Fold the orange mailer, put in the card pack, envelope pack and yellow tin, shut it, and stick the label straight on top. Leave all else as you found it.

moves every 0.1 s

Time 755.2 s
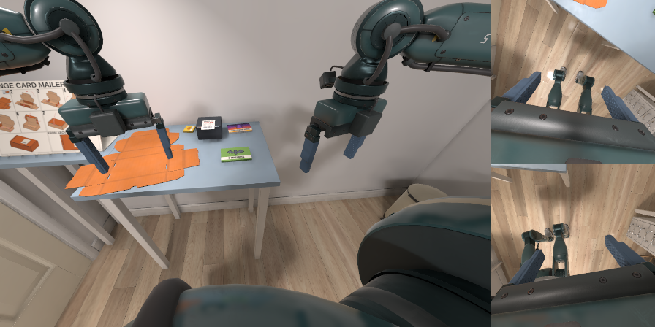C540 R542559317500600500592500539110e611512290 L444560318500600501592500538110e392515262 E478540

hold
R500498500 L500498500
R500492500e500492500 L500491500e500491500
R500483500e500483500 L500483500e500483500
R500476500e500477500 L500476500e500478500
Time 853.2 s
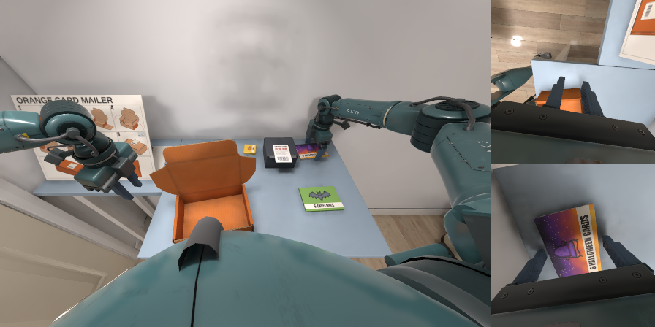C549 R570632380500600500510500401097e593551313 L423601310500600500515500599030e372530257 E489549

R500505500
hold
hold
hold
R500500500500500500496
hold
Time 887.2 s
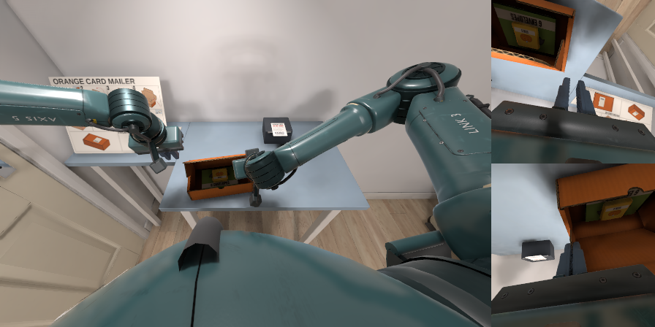C549 R500605339486571569402502479002e575539322 L445596339495594535401500485013e391517278 E489549

L524510532481500497540
L532514531481500497540
L537517528483500497540
L536519526485500497540
L530522519489500498540
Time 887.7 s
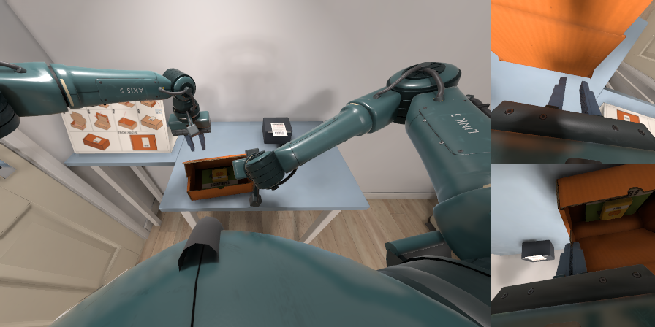C549 R500605339486571569402502479002e575539322 L461603355499600502401500485030e415529296 E489549

L523525511494500499536
L515525505498499499500
L511522503
L506514501
hold
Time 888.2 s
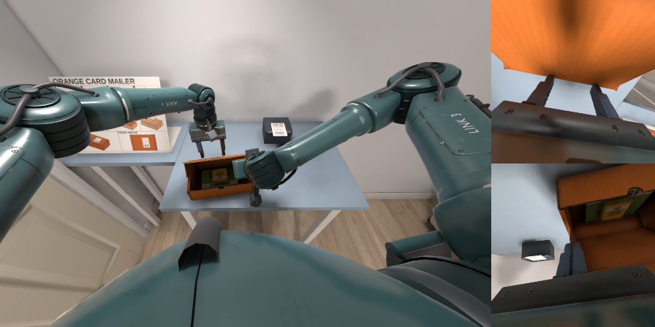C549 R500605339486571569402502479002e575539322 L469615358501600496401501485066e427539301 E489549

hold
hold
L500502501
L500505501
L500507500
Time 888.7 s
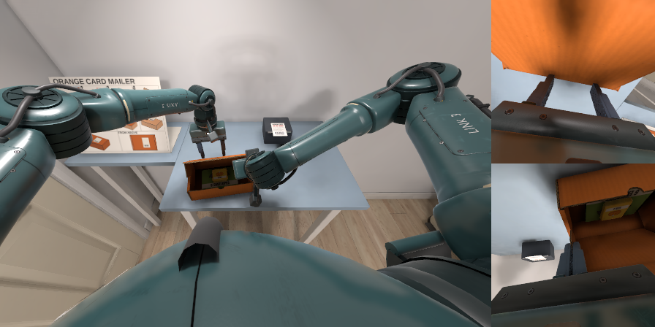C549 R500605339486571569402502479002e575539322 L469615358501600497401501485066e427539301 E489549

L500507499
hold
hold
R499503498499502499511 L500507498
R499503497499504499500
R498502497
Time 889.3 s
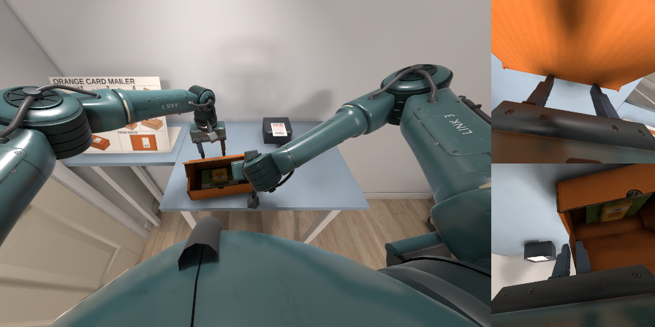C548 R500605338489571570402503482013e573540322 L469615358501600497401501485066e427540301 E489549

R499499499499502500500
R500496497
R501492493
R502489490
R503488489
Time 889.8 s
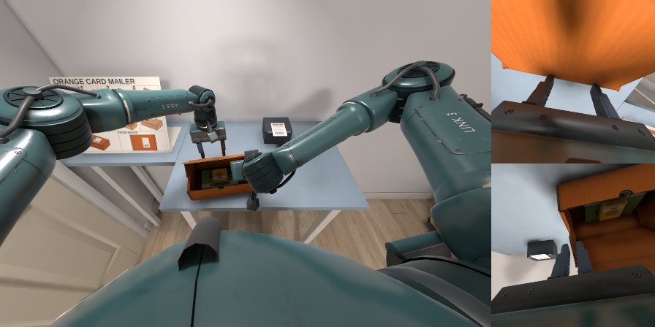C548 R501602334490571569401502483013e573539322 L469615358501600497401501485066e427540301 E489549

R510491493
R517494497499500500496
R522489500e526488491
R521481500497500499497
R512472500493501499500 L500507498
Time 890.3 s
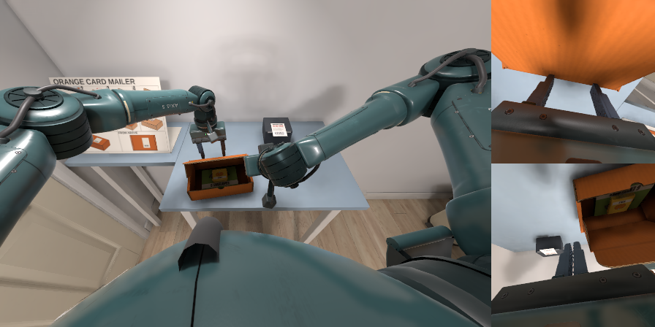C549 R509596333490573568402502483004e582534319 L469616358501600497401501485066e427540301 E489549

R502467499490502500497
R497465499488502500500
R494467500488502499500
R487476500490501499500e490481500
R478487500491501499500
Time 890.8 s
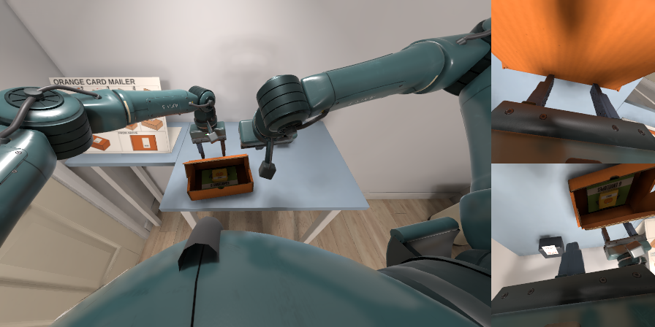C548 R506579332492585552401500485000e585523316 L469616358501600497401501485066e427540301 E489549

R468496501492501499500
R462501502492500499500
R464502502493500499500
R471502502495500499500
R484501501497500500500
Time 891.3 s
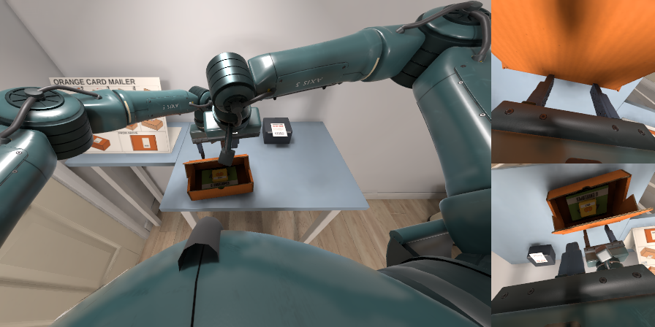C549 R489579332494591541401501485000e567522321 L470616358501600497401501485066e427540301 E489549

hold
R500500501
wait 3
R500501501
hold
R500501501
hold
hold
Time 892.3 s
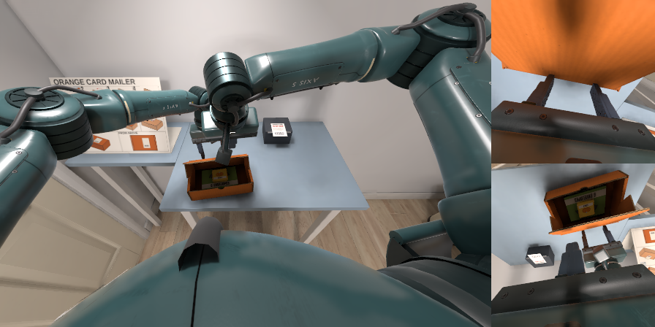C548 R489579332494591540401500485000e566522321 L469616358501600497401501485066e427540301 E489549

R500515500498499499500
R501528498496498499500e500512503
R502532492493499499500e499514503
R503528485491500499500e499512502
R503528480491500498500e498514503
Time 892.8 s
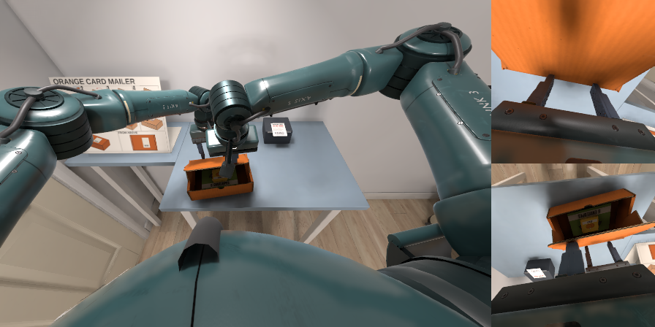C548 R489590329495595532401500484000e566527322 L469616358501600497401501485066e427540301 E489549

R503529480491500498500
R503533481490500498500
R503536482490500499500 L499504500
R503536483491500499500 L499504500
R503536485491500499500 L500504500
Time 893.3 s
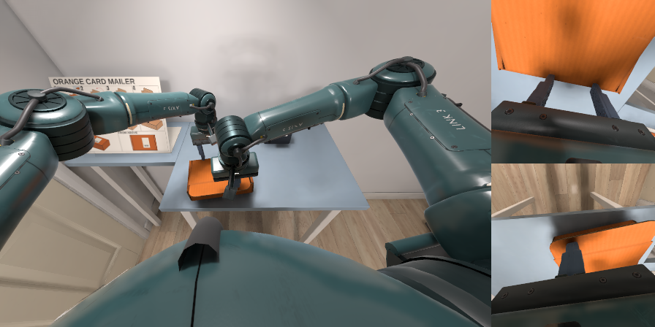C549 R491609318498599514401500484000e565538324 L469618358501600497401500485066e427541301 E489549

R502536487492500498500 L500504500
R502534488494500499500 L500504500
R502530491e498514500 L500504500
R502527493
R502525496499499499500 L500505500
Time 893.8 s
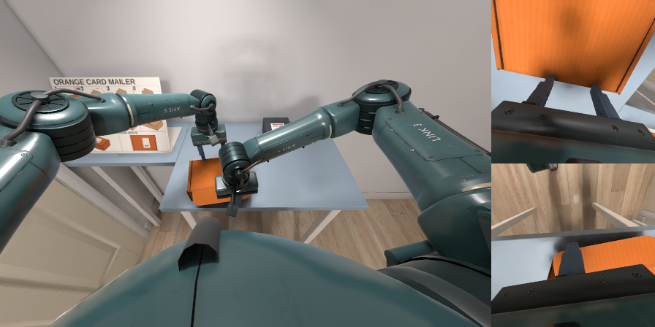C548 R491624314499600507401500484000e563547324 L469618358501600497401500485066e427541301 E489549

R501519501 L500506500
R500511504
R499503508 L500506500
R498496511
R497491514
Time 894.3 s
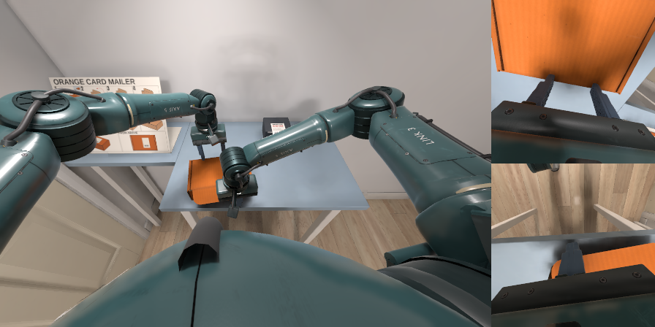C548 R492627315500600506401501483000e562550324 L469618359500600498401500484066e427541301 E489549

R496485516
R496481517
R496478516
R496478514
R496480513
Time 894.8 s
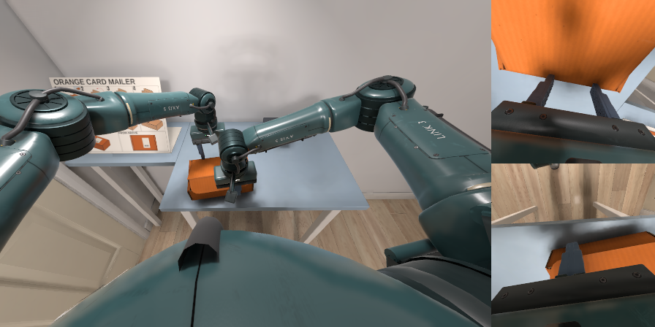C548 R491619320499600506401500483000e563545324 L469617359501600498401500484066e427541301 E489549

R497485512 L501509496
R497491513504501501500 L501508496
R496495514506501502500
R497500512505500501500 L501508496
R498503509
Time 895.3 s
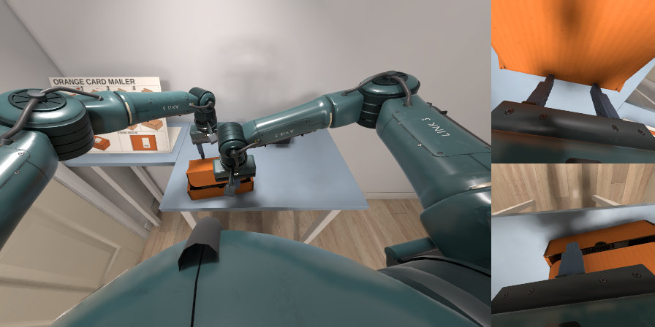C548 R490616324499599511401500484000e563543324 L469617359501600498401501484066e427540301 E489549

R498505506 L501507496
R499506504
hold
L501507496498501500500
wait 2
L501497498498500500500
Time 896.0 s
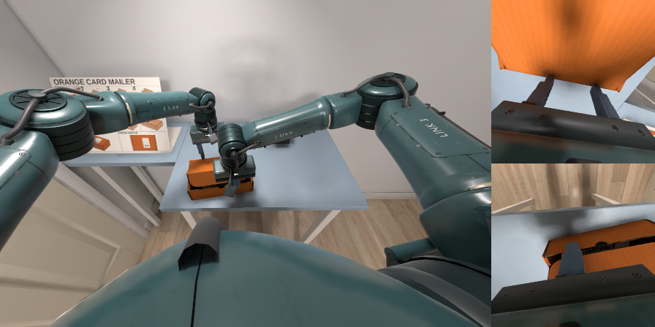C548 R490617325499599512401500484000e563544324 L469617359501600498401500484066e427541301 E489549

L500487498497499500500
L497476492495499500500
L493473483494500499500
L491486476493500499500
L491502476493500499500
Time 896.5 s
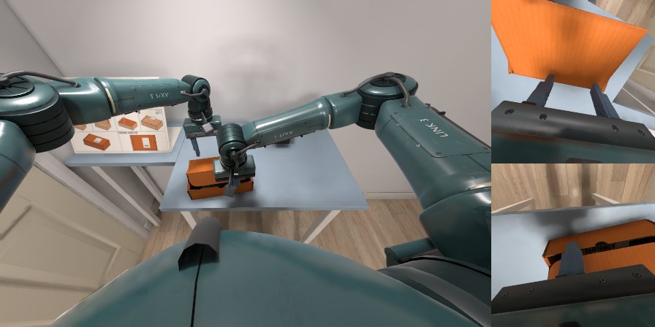C548 R490617325498599512401500484000e563544324 L467608352501599490401500483066e422535300 E489549

L495511484495500499500
L498513493
L500513497
L501513497
L501516497
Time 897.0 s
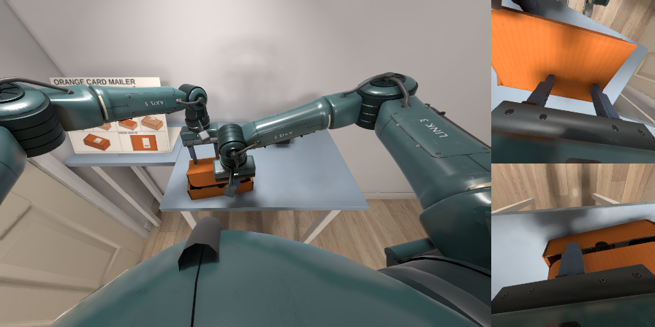C548 R490618325498599512401500484000e563544325 L465612347502599486401500483066e419537299 E489549

R500504502501500500500 L501516497
R501499501503500501500 L500513499
R502493498505499501500 L500511499
R503487493508499501500 L500509500
R503482488509500502500e500485499 L500508500
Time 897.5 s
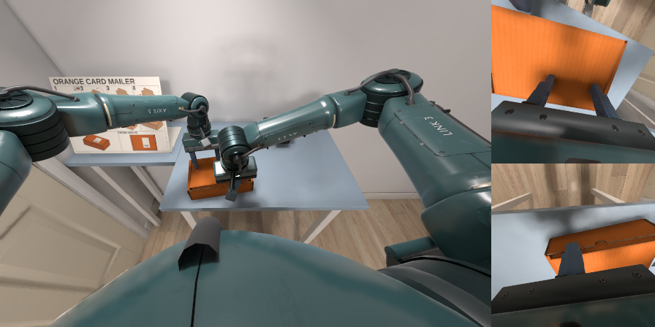C549 R490616324497598517401500483000e564542324 L466617346502599485401500483066e418539299 E489549

R502480488509500502500 L500509500e502503501
R501479491508500502500 L500509500
R500486495506500501500 L500507500
hold
hold
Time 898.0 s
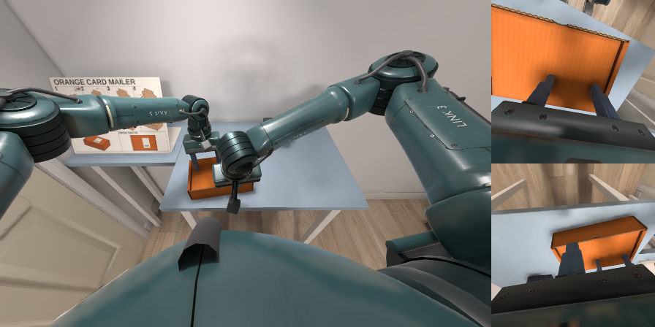C548 R491607319495595531401500483000e564536324 L466618346502599486401500483066e419539299 E489549

hold
R514496508499494500528 L500495500
R530493515499487500500 L500484501
R542490520499482500500 L502479503501500500500
R545489520500481500500 L504483503502500501500
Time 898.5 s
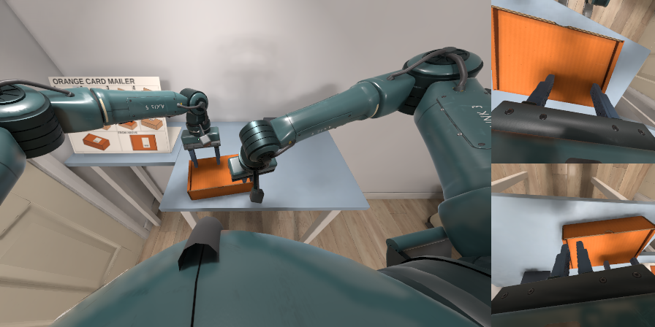C549 R502605324490595529405500468018e579534320 L466613346502599486401500483066e418536298 E489549

R546489522500481500500 L504485505504500501500
R546489523500480499500 L504484507505500501500
R546489522500480499500 L504482508505500501500
R546489522500480500500 L505482507504500501500
R546490522500480500500 L505484507504500501500
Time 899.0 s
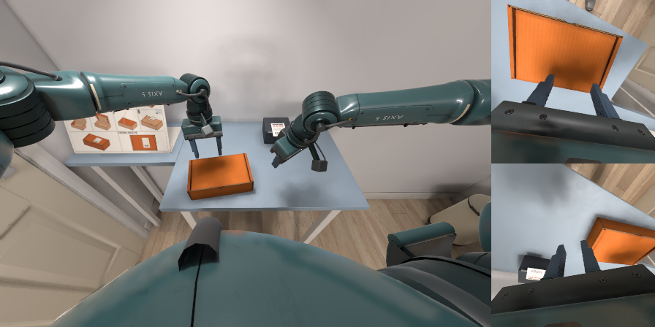C549 R526599336480595524423500437028e608534302 L468604349500600493401499483066e419531298 E489549

R544490521500481499500 L504486506504500500500
R537491518500483499500 L503489505503500500500
R529493515500486499500 L501491504502500500500
R517497509500492499500 L501495502
hold
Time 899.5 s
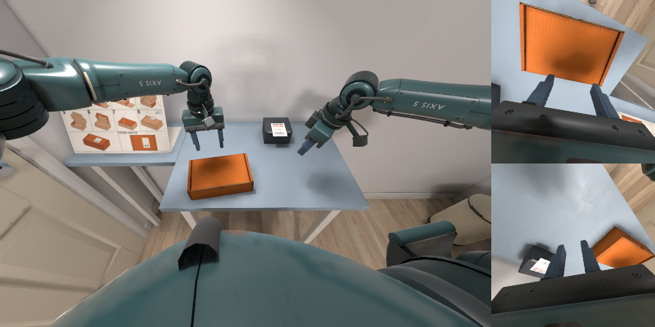C549 R544594345475595518442500418028e618536290 L470599351500600498401500483066e420528298 E489549

R500500500
R500500500500500500500
R500500500
hold
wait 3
R500500499 L500501500
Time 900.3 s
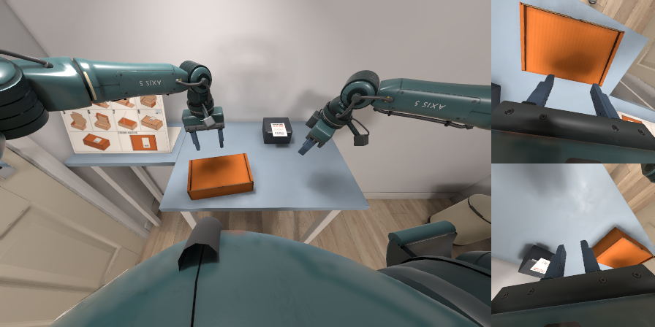C549 R544594345475595518442500418028e618536290 L470599351500600498401500483066e420528298 E489549

hold
hold
hold
R499500501
R498501502501498501500
R495504504502496503500
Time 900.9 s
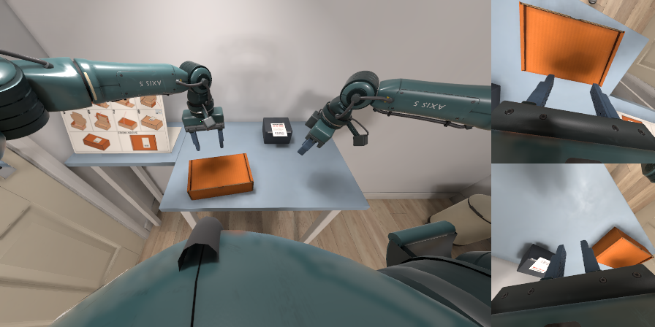C549 R543595345473595518444500417028e618536290 L470599351500600498401500483066e420528298 E489549

R492506507504494504500e498500502
R489508510506492506500e498499502
R487509514508490508500e499504502
R485511516510488509500e501507501
R485512518513487510500
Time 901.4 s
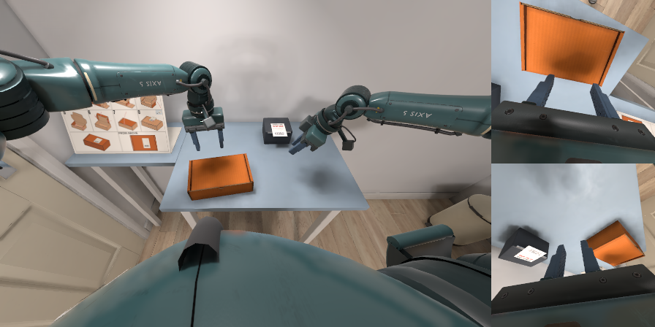C549 R536600352458587525459506409028e617538291 L470599351500600498401500483066e420528298 E489549

R485512521517486510500
R486511523520487509500
R488511524523487508500
R492510524525488507500e499509502
R497509524527489506500
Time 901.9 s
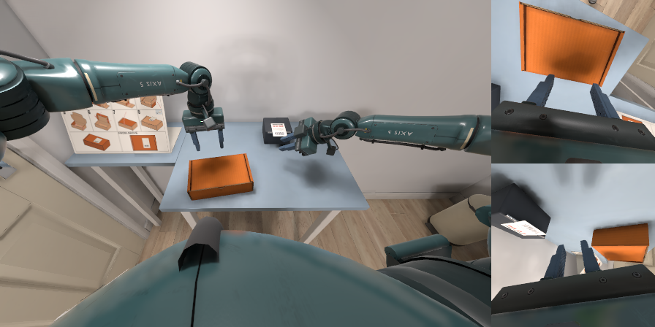C549 R530605365438565544477538410028e616543293 L470599351500600498401500483066e420528298 E489549

R501507523529491504500
R505507521531493502500
R509506519532495500500e500511501
R513505516531497497500e499510500
R516503513530499495500
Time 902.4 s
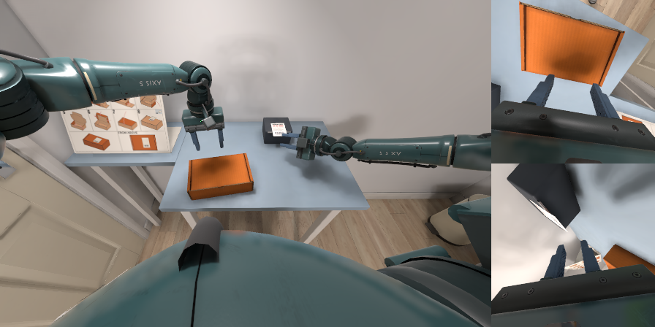C549 R535608375433535566485580443028e616549293 L470599351500600498401500483066e420528298 E489549

R518503510529501495500
R519502507528502494500
R518501503525503493500
R518500501522504493500e499505500
R516500500518504494500e499505500
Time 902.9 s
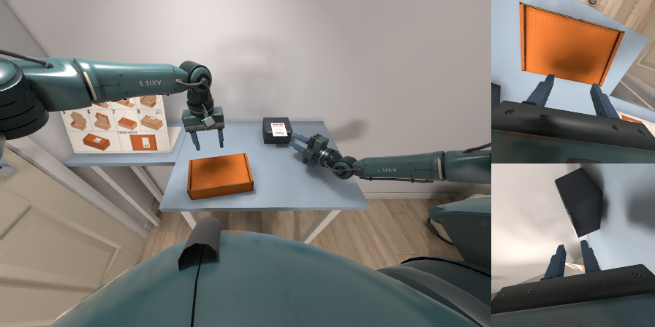C549 R545609377440509579494599485028e616555292 L470599351500600498401500483066e420528298 E489549

R513499499515503495500e500506498
R511500498511502495500e500506498
R508500499507502497500e500502499
R503500499504501499500
hold
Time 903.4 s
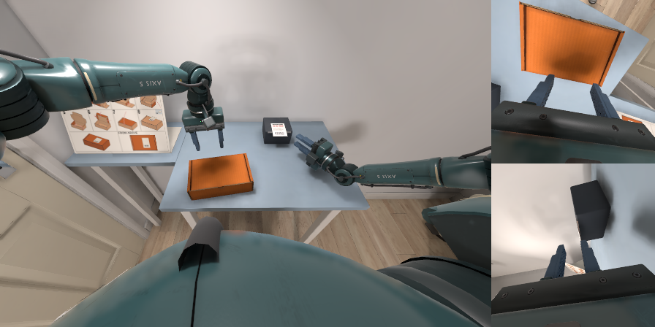C549 R549609377443500582500600500028e616557291 L470599351500600498401500483066e420528298 E489549

hold
R490506507
R481510514
R479509518 L500500500
R484505517
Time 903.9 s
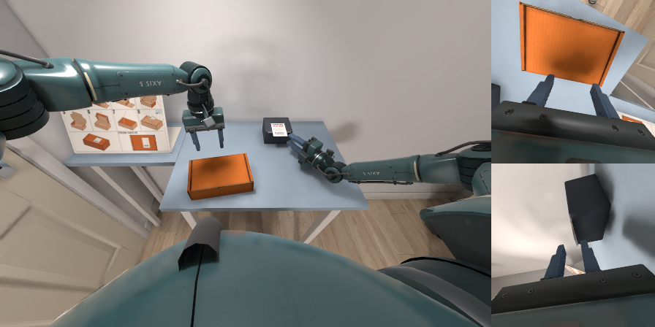C549 R543612382442500582500600500028e611560296 L470599351500600498401500483066e420528298 E489549

R488501516
R490500514
R494500509
hold
hold
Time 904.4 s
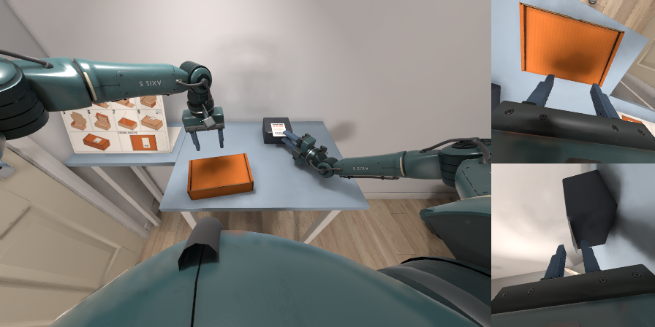C549 R539613387443500582499600500028e606562300 L470599351500600498401500483066e420528298 E489549

R500500500500500500472
hold
R500500500
hold
hold
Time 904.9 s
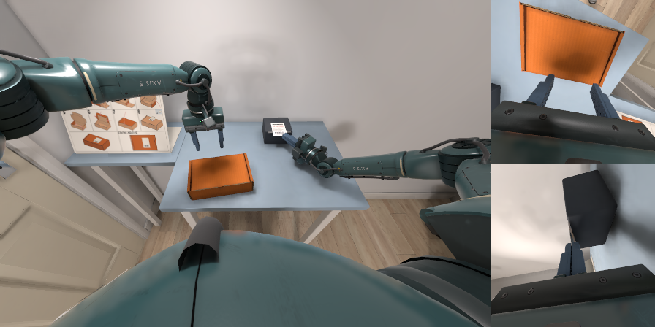C549 R539613387443500582500600500000e606562300 L470599351500600498401500483066e420528298 E489549

hold
hold
hold
R500500500500500500515
hold
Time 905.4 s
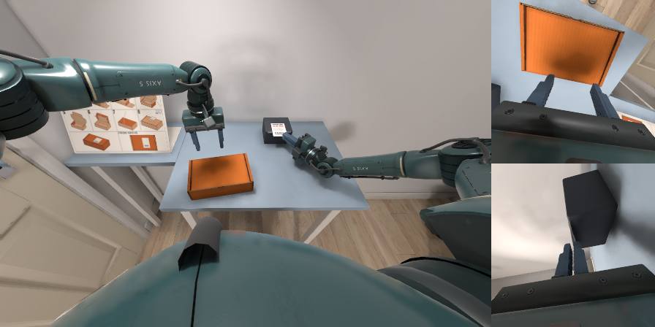C549 R539613387443500582499600500009e606562300 L470599351500600498401500483066e420528298 E489549

hold
hold
R500500501
R500500503
R499500505
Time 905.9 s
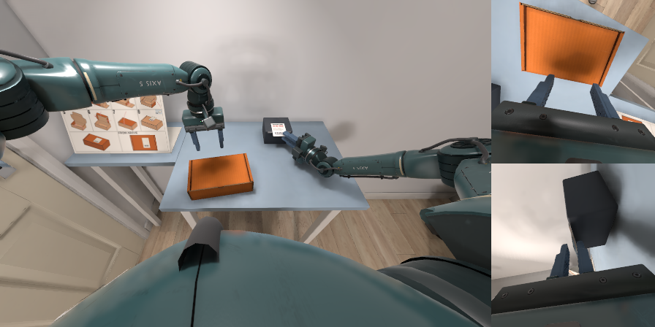C549 R539613388443500582499600500015e606562300 L470599351500600498401500483066e420528298 E489549

R499500505
R499499504
hold
hold
R500501500500500499485
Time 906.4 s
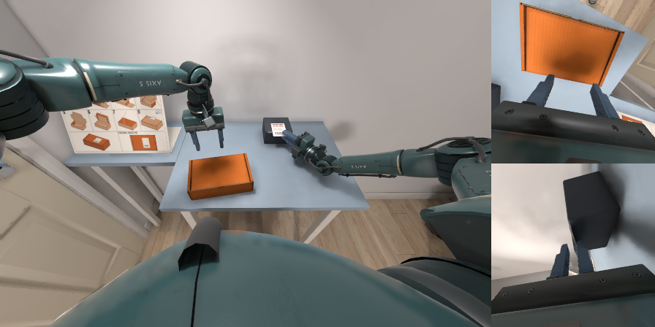C549 R538613389443500582500600500015e605563301 L470599351500600498401500483066e420528298 E489549

hold
R500500500
hold
hold
hold
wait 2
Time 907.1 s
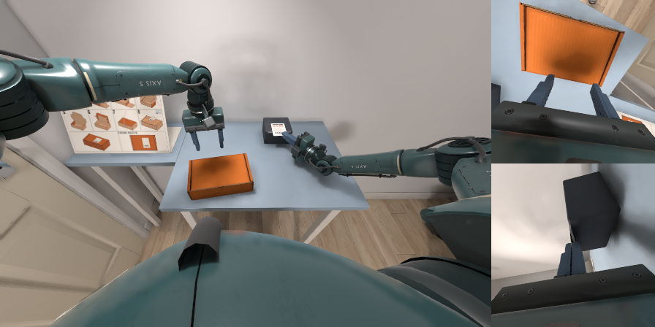C549 R538613389443500582500600500000e605562301 L470599351500600498401500483066e420528298 E489549

R500490498
R500482494
R500480484
R497485474500499501500e515488488
R485491467498499501500
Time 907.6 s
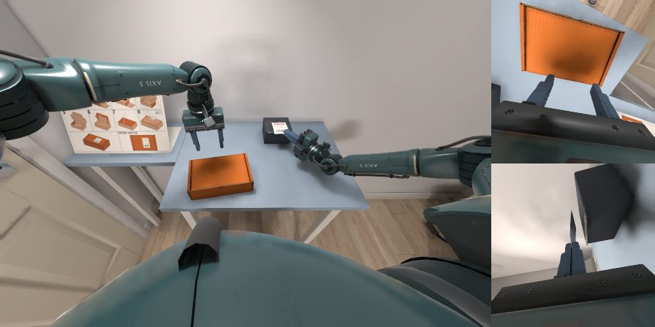C549 R538605383442500582500600500000e611558297 L470599351500600498401500483066e420528298 E489549

R471495463496498500500
R462498464495497499500
R458501465494496499500
R456502467494496500500e490502511
R456502467494496500500
